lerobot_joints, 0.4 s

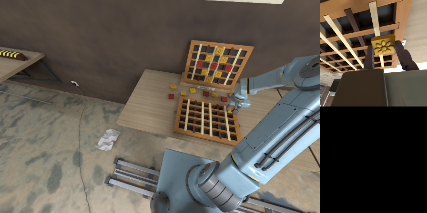R joints 32 32 20 113 -30 44 -12, 506 -136 87, 1 -1 -100, 1 -100 1, 43. Torso joints 528. Base. Camera 11 202 656, 57 14 -81, 24 -97 0
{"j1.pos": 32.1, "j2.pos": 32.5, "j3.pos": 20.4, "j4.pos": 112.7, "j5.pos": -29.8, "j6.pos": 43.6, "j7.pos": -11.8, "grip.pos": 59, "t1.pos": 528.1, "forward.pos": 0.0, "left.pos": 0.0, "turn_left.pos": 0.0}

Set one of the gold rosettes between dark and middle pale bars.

{"j1.pos": 28.0, "j2.pos": 24.9, "j3.pos": 19.9, "j4.pos": 129.9, "j5.pos": -26.8, "j6.pos": 32.1, "j7.pos": -1.5, "grip.pos": 46, "t1.pos": 528.1, "forward.pos": 0.0, "left.pos": -0.1, "turn_left.pos": 0.0}
